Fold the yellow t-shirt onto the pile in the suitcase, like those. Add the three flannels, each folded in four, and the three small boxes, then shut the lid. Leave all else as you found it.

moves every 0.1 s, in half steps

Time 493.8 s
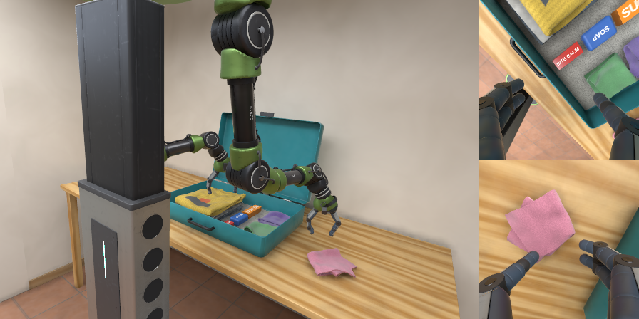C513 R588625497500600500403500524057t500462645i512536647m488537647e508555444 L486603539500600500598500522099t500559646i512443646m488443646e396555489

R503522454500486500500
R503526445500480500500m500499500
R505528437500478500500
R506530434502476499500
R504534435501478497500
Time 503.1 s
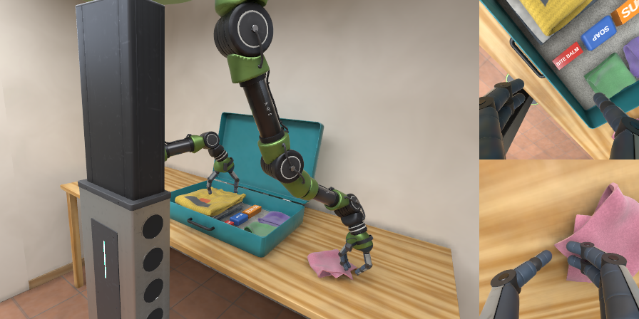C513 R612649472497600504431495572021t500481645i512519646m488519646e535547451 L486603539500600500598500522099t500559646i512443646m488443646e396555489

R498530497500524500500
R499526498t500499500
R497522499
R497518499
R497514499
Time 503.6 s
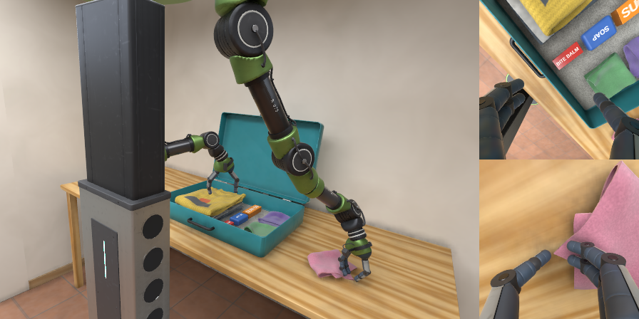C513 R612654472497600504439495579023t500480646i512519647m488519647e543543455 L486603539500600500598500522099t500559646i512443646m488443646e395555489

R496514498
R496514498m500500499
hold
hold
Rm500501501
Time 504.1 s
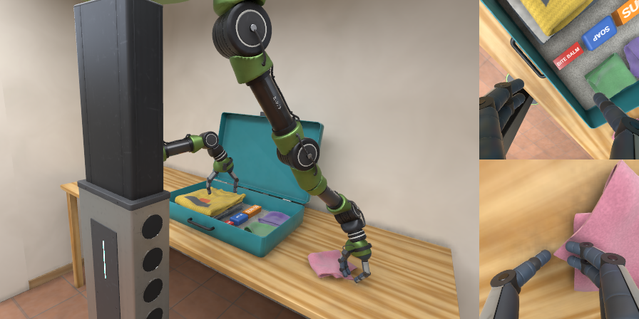C513 R612655472497600505439495579021t500480646i512517646m488518645e547539457 L486603539500600500598500522099t500559646i512443646m488443646e396555489

hold
Ri500503501m500502502
Ri500504502
Rt500502500i500500501m500500502
Rm500498501
Ri500501501m500501501
Rt500508497i500496499m500496499
R494508497t500514494i500491497m500492498
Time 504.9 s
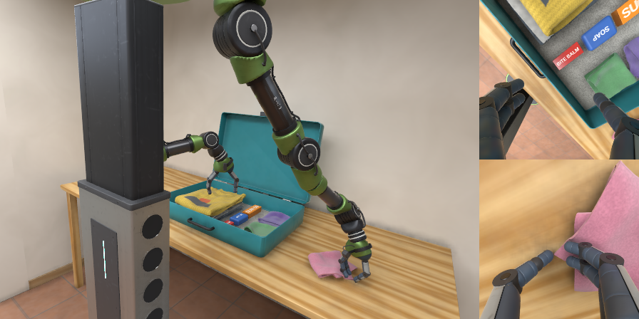C513 R613656472497600505439495579012t500486644i512514645m488515644e547539457 L486604539500600500598500522099t500559646i512443646m488443646e396555489

Rt500514494i500490497m500491498
Rt500507498i500494499m500495500
Rt500508497i500492498m500493498
Rt500506498m500494499
Rt500510495i500490497m500491497
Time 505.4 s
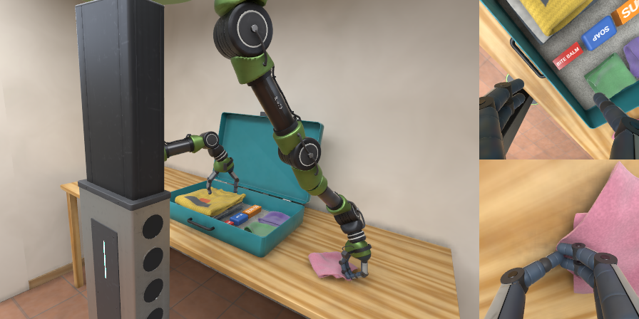C513 R612656472497600504439495579000t500498639i512505642m488506642e547539457 L486603539500600500598500522099t500559646i512443646m488443646e396555489

Rt500509496
Rt500515492i500486494m500487495
Rt500516491i500485493m500486494
R495500496t500516490i500484493m500486494
R495498496m500486494
Rt500515490m500486493
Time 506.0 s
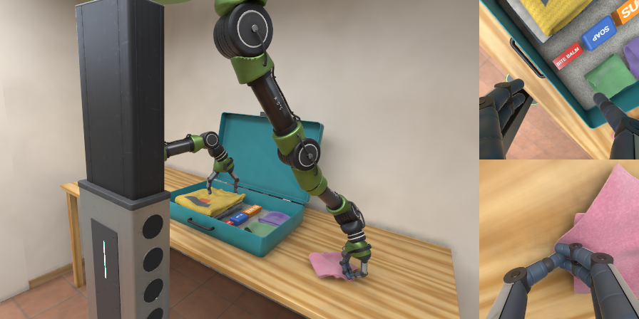C513 R612656472497600504439495579000t500501638i512502643m488504642e547539457 L486603539500600500598500522099t500559646i512443646m488443646e396555489

Ri500485492m500486493
Ri500485492m500486493
hold
hold
R496494498
R496490498t500516490m500486493
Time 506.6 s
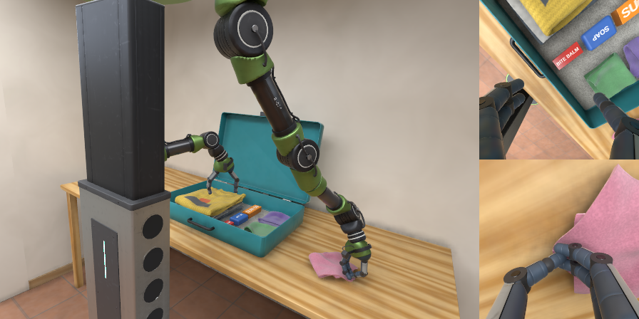C513 R612656472497600504439495579000t500501638i512502642m488503642e546540456 L486603539500600500598500522099t500559646i512443646m488443646e395555489

R496482498
R497474499
R497468499i500485492
R497462499
R497458499t500492507i500503504m500503504
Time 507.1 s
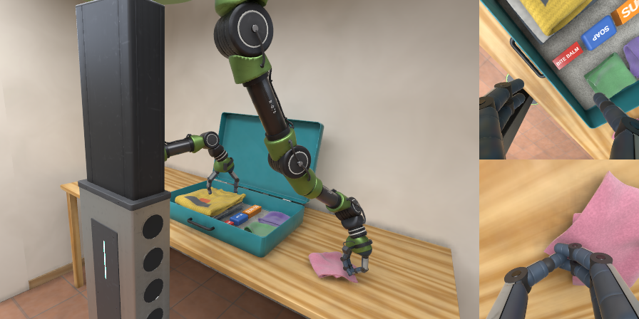C513 R612651471497600504439495579000t500502639i512502643m488503643e539545453 L486603539500600500598500522099t500559646i512443646m488443646e395555489

R496458500
R497468499t500495506i500500503m500500503
Rt500502499i500495498m500495498
R497492499t500499500i500498499m500497499
Rt500498501m500498499
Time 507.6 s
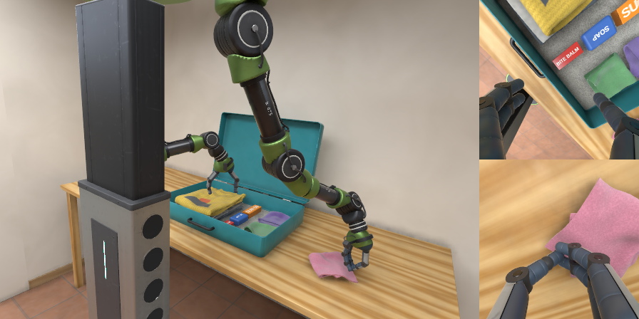C513 R612646472497600504439495579000t500498644i512503646m488504646e534547451 L486603539500600500598500522099t500559646i512443646m488443646e396555489

Rt500499501
hold
Rt500499501i500499500
hold
Rt500498501i500500499
Rm500499500
hold
Rt500498500m500499499
hold
Ri500499500
R502498496t500497501i500501500
R508500493499500498500t500493501i500504500m500504500
R511502491t500487502i500511501m500510501
R508506493t500485502i500513501m500513501
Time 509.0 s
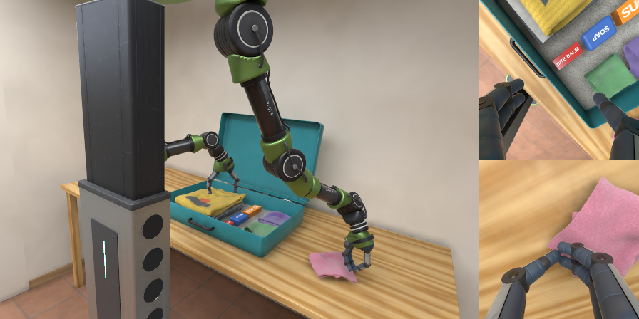C513 R613646471497600504439495579000t500491644i512508646m488508646e536547451 L486603539500600500598500522099t500559646i512443646m488443646e396555489

R504508495499500498500i500509501m500509501
R501510497t500491500i500509500m500509500
R499512498t500493500i500507500m500507500
R497514499t500494500i500507500m500507500
R497516499t500495500i500506500m500506500
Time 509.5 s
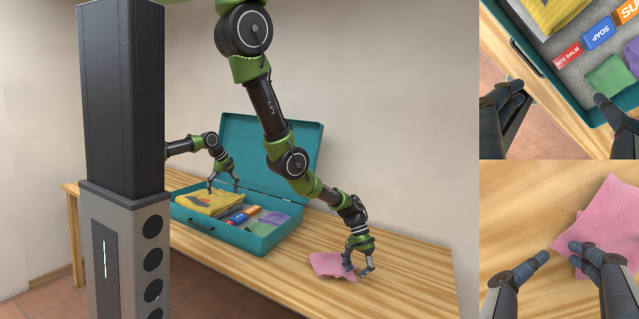C513 R614649470498600503439496579028t500476645i512522647m488522647e538545452 L486603539500600500598500522099t500559646i512443646m488443646e396555489

R497518499
R497518499i500501500m500502500
R497520499
R497518499
R498516501
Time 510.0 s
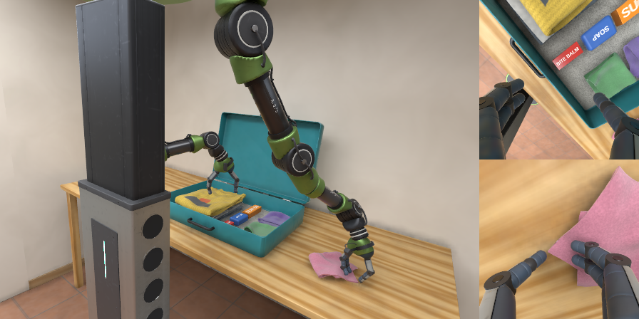C513 R614653470498600503439496579035t500473645i512525647m488525647e542543454 L486603539500600500598500522099t500559646i512443646m488443646e395555489

R497514499
R497512499
R497514499
R496514498m500499500e565446532
Re566442533
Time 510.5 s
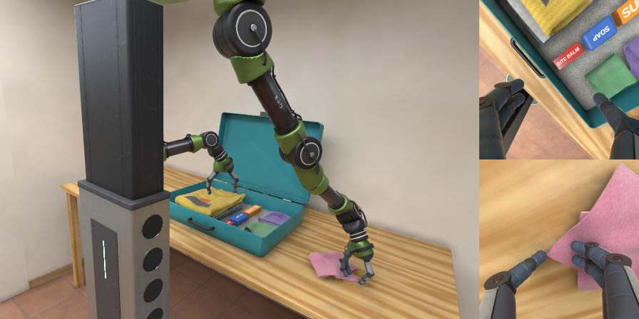C513 R614655471498600504439496579034t500473645i512525646m488525646e550537458 L485603539500600500598500522099t500559646i512443646m488443646e396555489

R494510497
Rt500502499i500499500m500499500
Rt500505499i500497500m500497500
Rt500508498i500495499m500495499
Ri500495500m500495500
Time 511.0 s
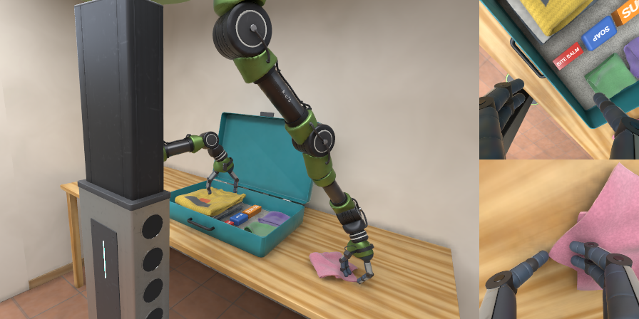C513 R614655471497600504439495579028t500478644i512522645m488523645e558529461 L486604539500600500597500522099t500559646i512443646m488443646e396555489

hold
Rt500500501i500498501m500497501
Rt500501501i500498501m500497501
R494508497t500504499i500495500m500494500
R491508501t500508497i500492499m500492499e463534489
R489508502t500513494i500488497m500487497e456540488
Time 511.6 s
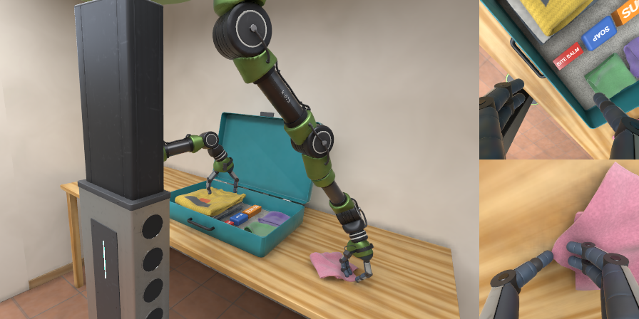C513 R614655472498600504439495579016t500485643i512517644m488518644e557531461 L486603539500600500597500522099t500559646i512443646m488443646e396555489

R488508503t500514494i500487497m500486497e455540487
R486506504t500513495i500487497m500487497e462534490
R486504504t500510496i500489497m500489497e468526493
R486504504t500507498i500492499m500491498e476518495
R486504504i500494499m500493499
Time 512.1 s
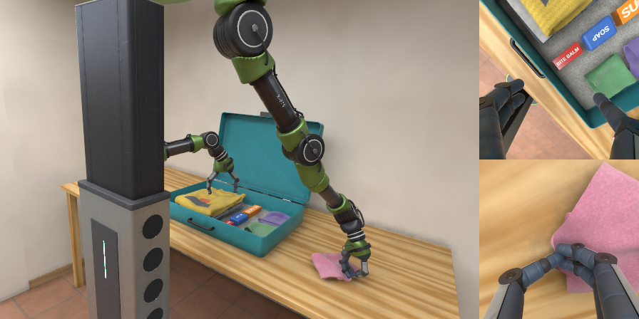C513 R613656473498600503439496579000t500497638i512504641m488505641e550537459 L486603539500600500598500522099t500559646i512443646m488443646e396555489

R486504504
Rt500511495i500492497m500491497
R488504500t500512495i500492497
Rt500515493i500490496m500490496
R490502499t500517490i500488494m500488494
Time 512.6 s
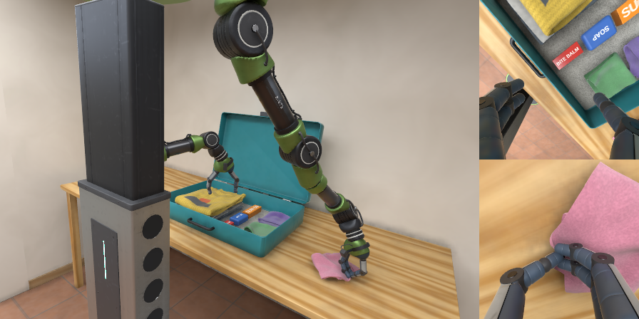C513 R612656474498600503439496579000t500497640i512502642m488503642e548538459 L486603539500600500598500522099t500559646i512443646m488443646e396555489

Rt500517490i500487494m500487494
Rt500517490m500486494
Ri500487494
Rt500518489i500486493
Rm500486493
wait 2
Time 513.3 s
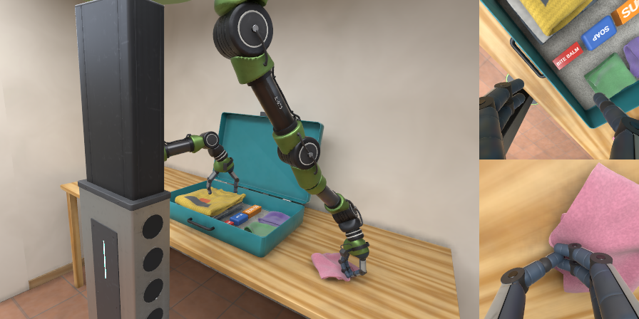C513 R612656474498600503439496579000t500497640i512501642m488502642e547539459 L486603539500600500598500522099t500559646i512443646m488443646e396555489

R492500498
R492494498
R492490498
R492484498
R495478499t500518489
